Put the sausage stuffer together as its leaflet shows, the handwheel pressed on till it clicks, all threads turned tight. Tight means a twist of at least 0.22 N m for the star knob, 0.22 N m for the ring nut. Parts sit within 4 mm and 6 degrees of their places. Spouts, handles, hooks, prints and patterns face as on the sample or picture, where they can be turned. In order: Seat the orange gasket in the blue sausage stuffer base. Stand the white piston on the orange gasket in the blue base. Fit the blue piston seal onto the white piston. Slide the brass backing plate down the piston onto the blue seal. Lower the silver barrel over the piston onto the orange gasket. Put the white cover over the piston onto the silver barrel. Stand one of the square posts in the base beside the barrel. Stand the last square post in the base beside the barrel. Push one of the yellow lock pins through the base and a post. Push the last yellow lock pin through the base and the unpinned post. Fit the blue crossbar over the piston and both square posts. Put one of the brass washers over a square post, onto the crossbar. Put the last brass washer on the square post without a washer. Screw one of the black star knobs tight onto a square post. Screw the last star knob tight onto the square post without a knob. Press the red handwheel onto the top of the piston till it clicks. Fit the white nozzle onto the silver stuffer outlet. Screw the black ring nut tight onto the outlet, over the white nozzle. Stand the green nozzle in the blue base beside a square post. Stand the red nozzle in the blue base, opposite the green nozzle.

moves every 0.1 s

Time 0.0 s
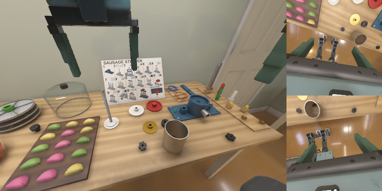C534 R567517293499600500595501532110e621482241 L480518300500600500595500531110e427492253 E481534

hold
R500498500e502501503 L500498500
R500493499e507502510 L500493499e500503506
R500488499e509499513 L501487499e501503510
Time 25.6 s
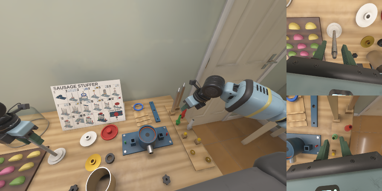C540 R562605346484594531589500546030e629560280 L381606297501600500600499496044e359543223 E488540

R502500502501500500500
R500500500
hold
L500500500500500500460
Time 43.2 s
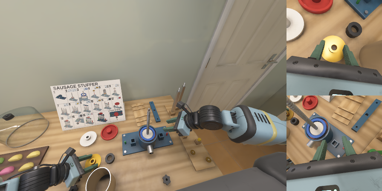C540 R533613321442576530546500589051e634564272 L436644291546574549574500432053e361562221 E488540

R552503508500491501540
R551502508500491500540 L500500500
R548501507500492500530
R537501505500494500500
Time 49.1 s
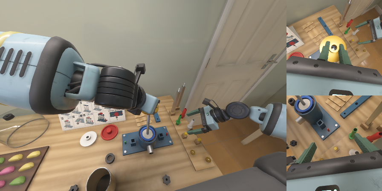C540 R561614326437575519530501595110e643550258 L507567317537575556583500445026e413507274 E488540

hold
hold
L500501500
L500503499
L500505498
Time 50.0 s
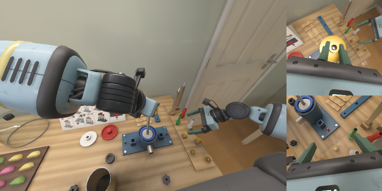C540 R561614326437575519530501595110e643550258 L507570317537575556583500445026e413509275 E488540

L500505499
L499504500
L500504500
L500505500
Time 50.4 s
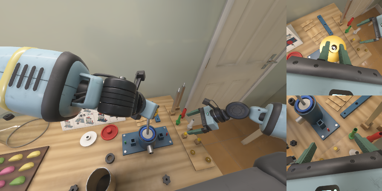C540 R561614326437575519530501595110e643550258 L507573317537575556583500445026e413510276 E488540

L500505500
hold
hold
hold
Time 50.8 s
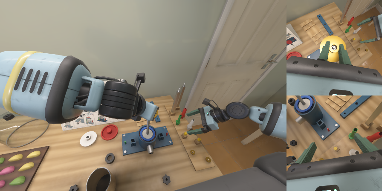C540 R561614326437575519530501595110e643550258 L507574317537575555583500445026e414511276 E488540

L500505499
L500513500
L500523500e503511506
L500530500
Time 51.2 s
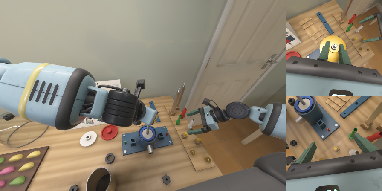C540 R561614326437575519530501595110e643550258 L507582317536575556583500445026e414514278 E488540

L500533499
L500534499
L500534499e503523508
L500534500e503522507
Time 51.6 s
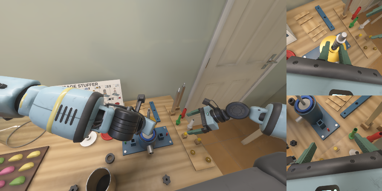C540 R561614326437575519530501595110e643550258 L507596317537575556583500445026e416524282 E488540

L500533500e503525506
L499533500e501527505
L499534499e503527505
L500533499e503526504
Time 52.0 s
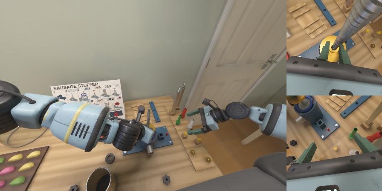C540 R561614325437575519530501595110e643550258 L507611316537575555584500445026e417536284 E488540

L500524500e503519502
L500515500
L500508499
L500502499
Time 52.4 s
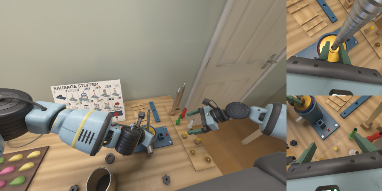C540 R561614326437575519530501595110e643550258 L507618317537575556584500445026e418543285 E488540

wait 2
L500500500
L500502500
L500504500
L500504500
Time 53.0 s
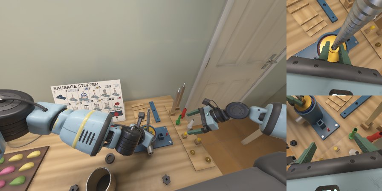C540 R561614326437575519530501595110e643550258 L507619317537575556584500445026e418543285 E488540

L499505500
L499507500
L499508500
L499508500
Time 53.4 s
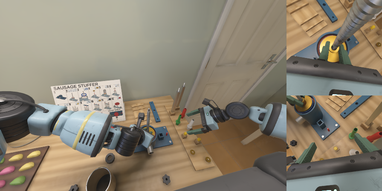C540 R561614326437575519530500595110e643550258 L507620317537574556583500445026e418545285 E488540

L499510500
L500500500500500500500
hold
L500500500499500501500
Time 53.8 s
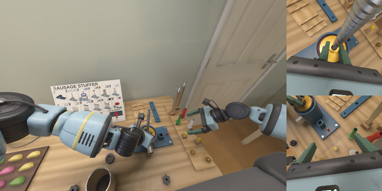C540 R561614326437575519530501595110e643550258 L507619317537574556583500445026e417545284 E488540

hold
hold
hold
L500501499499500500516
hold
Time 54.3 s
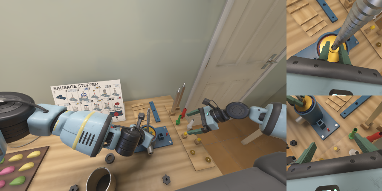C540 R561614326437575519530501595110e643550258 L507620317537574556583500445031e417545285 E488540

L499500500
L500500500
hold
hold
R496495501 L498495497
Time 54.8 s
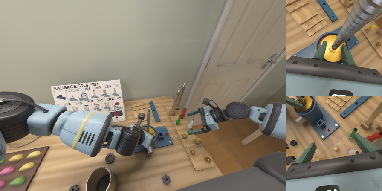C540 R561614326437575519530501595110e643550258 L507620317537575555583500445042e417545285 E488540

R490487503 L494490492
R481476505500499500500 L487486488500499500500
R474467507500498500500 L478486487500498500512e481487493
R469459510500498500500 L465492492500496500500e471490488
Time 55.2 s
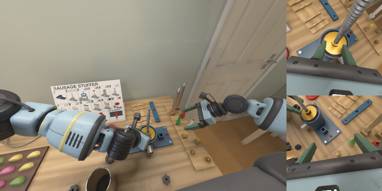C540 R554604328436575519528500596110e641552262 L501614312536575556584500446052e411540283 E488540

R466456510500498500500 L453501496500494500500e462498483
R464455510500498500500 L446507499500493500500e457502478
R464456509500497500500 L444509500500493500500e458502475
R464457508 L444508500500492500500
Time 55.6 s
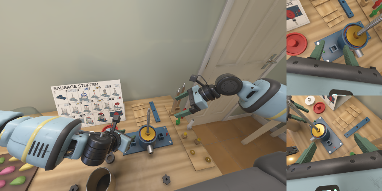C540 R539585332436575517525500597110e633557275 L479616311531574559589500454054e394540274 E488540

R463463504499498500500 L443510500499492500500
R460466500500498500500 L442509500500492500500e462501465
R458472496500498500500 L442509500500492500500e463507460
R457477491500498501500 L443509500500492500500e464512456
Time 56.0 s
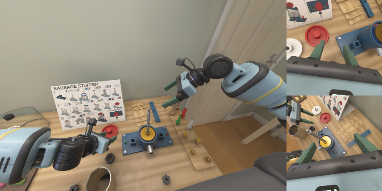C540 R522570333436575514522500597110e620557291 L454620312523574563594499466054e376543258 E488540

R456483486500497501500 L443510500500492500500e468514454
R453489481500497500500e467494526 L443510500500493501500e473511454
R451493477500498500500 L442509500500492501500e478506457
R450496475500498500500 L443509500500492500500e482506458
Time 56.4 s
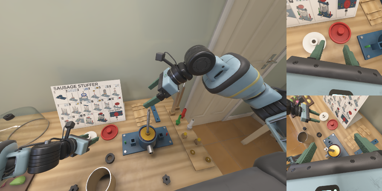C540 R502565325435575512519500598110e606555302 L429624312516575565597500477054e364547238 E488540

R449499472500498500500 L443509500500492500500e486506461
R449500471500498500500 L442509500500492500500
R450501471500498500500 L443509499500492500500
R451501472500498501500 L448508500500493500500
